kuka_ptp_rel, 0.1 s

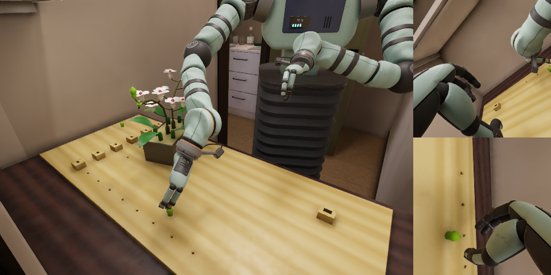R joints 49 37 -59 50 33 -56 50, 616 -374 72, 2 -50 -87, 100 5 0, 32, tips 13 17 104, 20 62 105, 5 62 105. L joints 45 12 -69 117 20 -108 105, 383 -100 257, 44 -20 -88, -84 24 -48, 39, tips 13 -4 96, 13 -75 97, 5 -36 62. Torso joints 391. Base. Camera 1007 -193 474, -85 -17 -49, -19 98 -3

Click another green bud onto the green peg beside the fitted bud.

R: PTP_REL {A1 -0.04, A2 -0.14, A3 0.00, A4 -0.23, A5 -0.46, A6 0.26, A7 0.34}
R: GRIP(32.0)
